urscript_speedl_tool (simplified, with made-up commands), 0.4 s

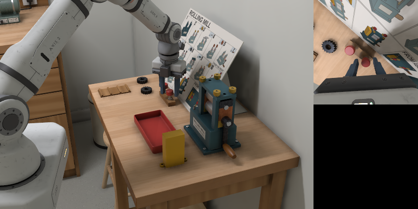R 30 652 1241, 1 100 1, 91 0 -42, 44. Base. Camera 1551, -1 49 87, 100 3 0

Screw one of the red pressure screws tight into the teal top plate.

speedl(in_tool([0.000, 0.000, -0.002, 0.00, 0.00, 0.00]), a=5)
rq_move(247)
set_base([0.000, 0.000, 0.000])
